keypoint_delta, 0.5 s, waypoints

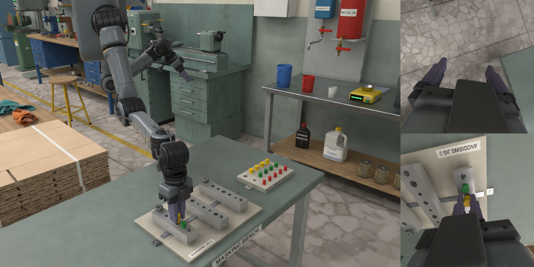R -82 629 843, 0 100 0, -70 0 -71, 17. L -87 441 1844, 54 82 16, 28 0 -96, 94. Base. Camera 1526, -1 39 92, 100 2 0

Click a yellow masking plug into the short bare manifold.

R499508500490500487513501512 L500500500 B500500500
